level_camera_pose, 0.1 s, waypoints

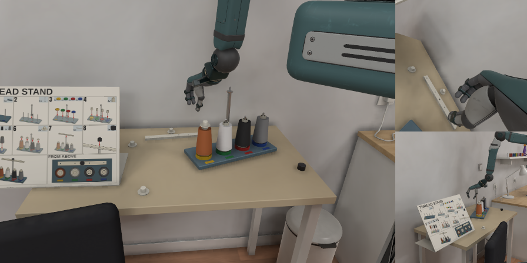R 0 340 905, -5 98 18, -51 -19 84, 29, tips 15 25 124, 24 69 125, 6 69 125. Base. Camera 1309, 1 44 90, 100 -3 0
R500585476495598518449481584029t500500500i500500500m500500500 B500500500

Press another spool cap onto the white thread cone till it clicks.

R487585496497598517447484583029
